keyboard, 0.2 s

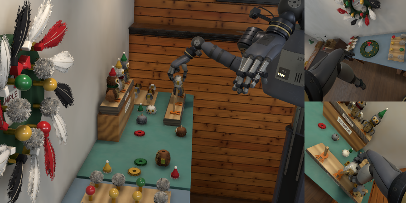R 170 600 1856, 4 100 2, -99 4 -13, 38, tips 15 17 124, 24 70 125, 7 70 125, -10 43 56, -22 42 51. L 280 293 904, 0 100 0, 79 0 62, 96, tips 15 12 123, 21 -106 124, 4 -106 125, -13 -107 122, -28 -104 102. Base. Camera 775, 2 37 93, 100 -5 0

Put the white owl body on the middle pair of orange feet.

R> f5 k1 x15 index 0 1 0
